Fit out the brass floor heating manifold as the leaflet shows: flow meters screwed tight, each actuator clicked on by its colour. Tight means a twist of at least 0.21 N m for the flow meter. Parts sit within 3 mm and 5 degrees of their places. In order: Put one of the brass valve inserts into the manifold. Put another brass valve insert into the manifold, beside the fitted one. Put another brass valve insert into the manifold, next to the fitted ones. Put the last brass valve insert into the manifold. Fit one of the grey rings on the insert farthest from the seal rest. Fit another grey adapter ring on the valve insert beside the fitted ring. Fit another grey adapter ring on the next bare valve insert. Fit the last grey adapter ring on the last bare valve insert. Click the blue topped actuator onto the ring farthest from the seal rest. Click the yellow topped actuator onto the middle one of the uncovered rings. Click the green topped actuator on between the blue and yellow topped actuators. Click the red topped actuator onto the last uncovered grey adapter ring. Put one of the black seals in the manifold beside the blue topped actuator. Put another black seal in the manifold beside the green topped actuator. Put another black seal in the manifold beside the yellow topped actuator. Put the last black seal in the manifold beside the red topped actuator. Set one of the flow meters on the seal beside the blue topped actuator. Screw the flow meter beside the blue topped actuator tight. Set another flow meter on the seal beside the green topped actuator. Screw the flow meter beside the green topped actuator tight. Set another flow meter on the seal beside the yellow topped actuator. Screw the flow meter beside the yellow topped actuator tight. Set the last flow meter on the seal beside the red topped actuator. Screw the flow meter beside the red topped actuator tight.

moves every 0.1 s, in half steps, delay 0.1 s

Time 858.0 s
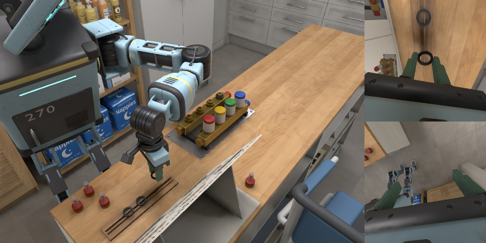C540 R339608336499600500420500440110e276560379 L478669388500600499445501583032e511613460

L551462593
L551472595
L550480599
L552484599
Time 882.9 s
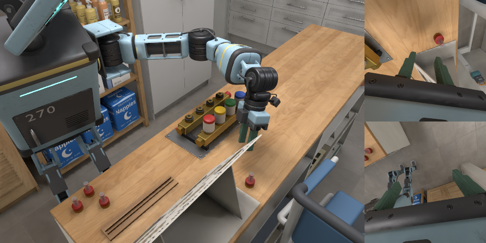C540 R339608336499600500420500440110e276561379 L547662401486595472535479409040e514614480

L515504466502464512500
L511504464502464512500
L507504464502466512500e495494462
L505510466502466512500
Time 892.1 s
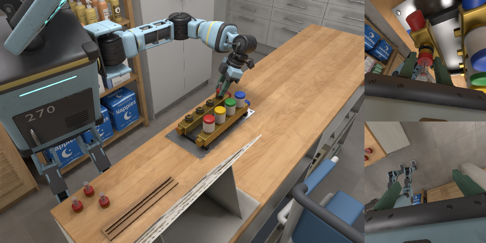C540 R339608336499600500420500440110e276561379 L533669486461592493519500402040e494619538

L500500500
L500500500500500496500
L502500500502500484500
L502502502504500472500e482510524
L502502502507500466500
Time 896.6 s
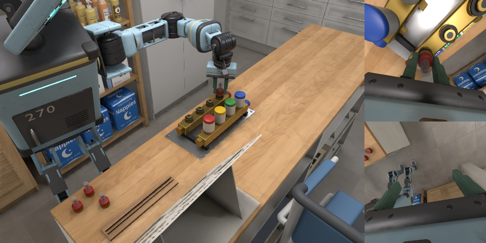C540 R339608336499600500420500440110e276560379 L534669487500600500407500538030e486621546

L500500500500604500500e500498500
L500500500500604500500
L500500500500606500500e500504502
L500500500500606500500
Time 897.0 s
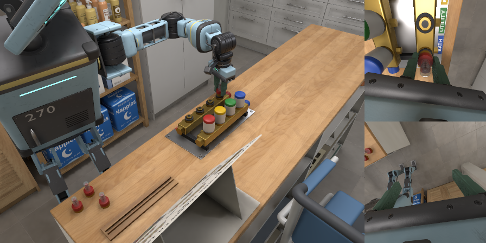C540 R339608336499600500420500440110e276560379 L534669487500600500461500592030e486621546

L500500500500604500500
L500500500500604500500e500500500
L500500500500596500500
L500500500500560500500
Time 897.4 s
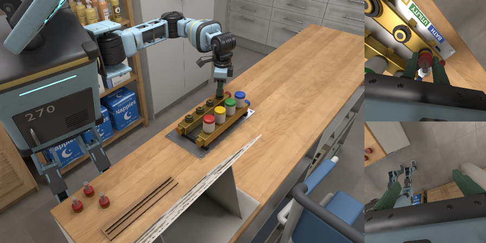C540 R339608336499600501420500440110e276561379 L534669487500600500537500593030e486621546

L500500500500522500500
hold
hold
L500500500500500500510
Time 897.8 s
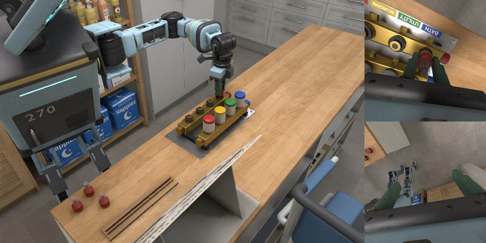C540 R339608336499600500420500440110e276561379 L534669487500600500553500585030e486620546

hold
hold
hold
L500500500500492500500
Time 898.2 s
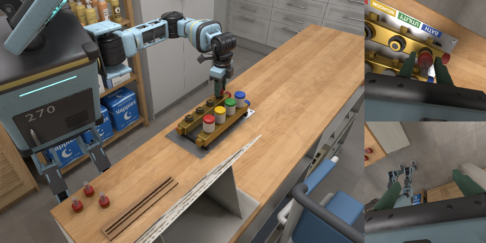C540 R339608336499600500420500440110e276561379 L534669487500600500553500585040e486620546

L500500500500456500500
L500500500500416500500e500506502
L500500500500396500500
L500500500500392500500
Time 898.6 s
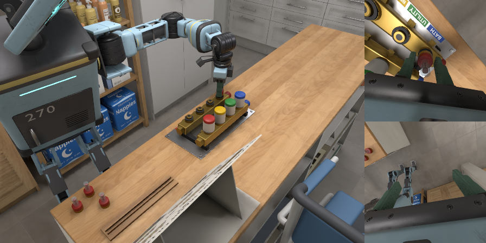C540 R339608336499600500420500440110e276560379 L534669487500600500503500600040e486621546

L500502500500392500500e500500500
L500500500500394500500
L500500500500394500500e500506502
L500500500500392500500
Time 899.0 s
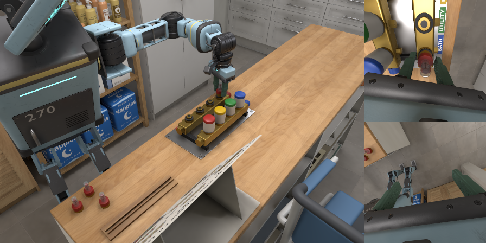C540 R339608336499600500420500440110e276560379 L534669487500600500430500572040e486621546

L500500500500392500500
L500500500500392500500e500500500
L500500500500392500500
L500500502500392500500e500502500
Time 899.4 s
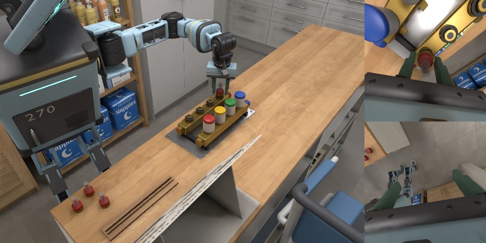C540 R339608336499600501420500440110e276561379 L534670487500600500400500499040e486621546

L500500500500394500500
L500500500500394500500e502504500
L500500500502392500500
L500500500500392500500
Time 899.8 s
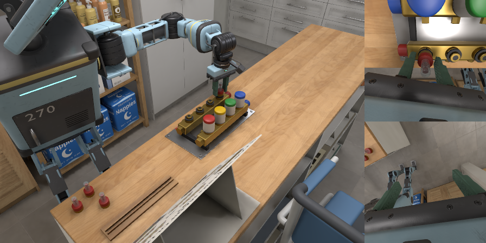C540 R339608336499600500420500440110e276560379 L534669487500600500431500427040e486621546

L498502500500392500500e500502500
L500498500500392500500
L500498500500394500500
L500500500500394500500e500504502
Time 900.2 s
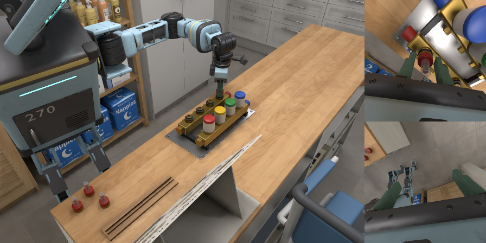C540 R339608336499600500420500440110e276561379 L534669487500600500515500401040e486621546

L500502500502392500500
L502500500502392500500
L500500500500392500500e502504500
L500500500500392500500
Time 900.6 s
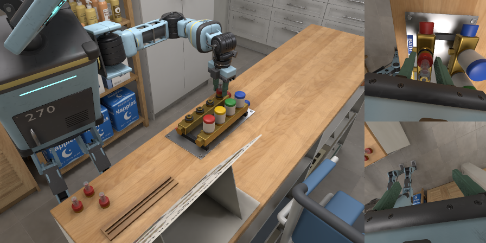C540 R339608336499600500420500440110e276560379 L534669487500600500576500435040e486621546

L500500500500394500500
L500500500500400500500e500502502
L500500500500436500500
L500500500
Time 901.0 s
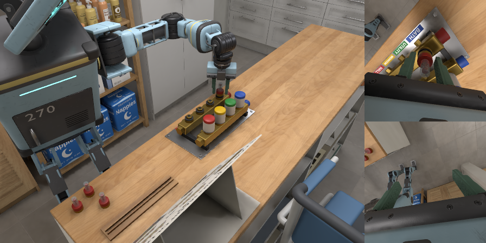C540 R339608336499600500420500440110e276560379 L534669487500600500600500497040e486622546

hold
L500500500500500500460
hold
L500500500
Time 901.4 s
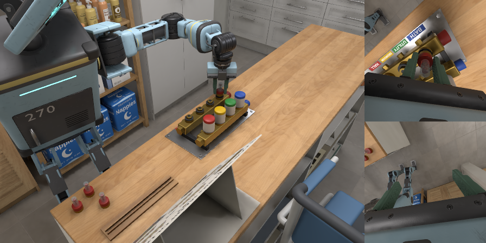C540 R339608336499600500420500440110e276560379 L534669487500600500600500497030e486622546

hold
L500500500500508500500
L500500500500546500500
L500500500500588500500
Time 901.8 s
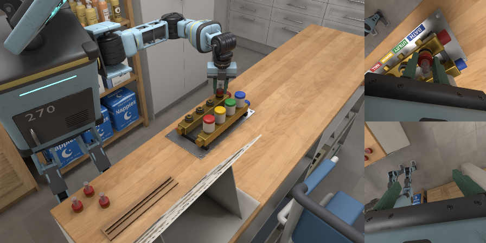C540 R339608336499600500420500440110e276560379 L534669487500600500599500483030e486621546

L500500500500608500500e500502502
L500500500500610500500
L500500500500612500500
L500500500500612500500e502504500
